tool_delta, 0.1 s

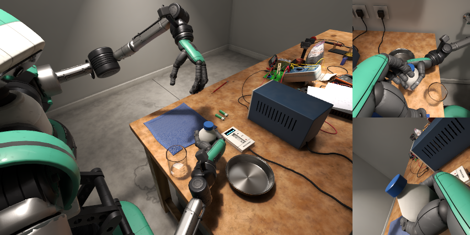R 54 464 469, -34 6 94, 94 0 34, 12, tips 15 24 122, 18 56 123, 4 47 122, -13 52 120, -29 66 109. L -5 307 515, -40 83 -40, -81 -12 57, 60, tips 15 -9 124, 21 -84 126, 4 -84 125, -12 -85 122, -27 -87 109. Camera 594, -6 64 76, 100 9 0

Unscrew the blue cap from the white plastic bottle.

R481496539519500499488t501532490i502482493m501496498r501494497l501498500 L485477514492478524501t500500500i500500500m500500500r500501500
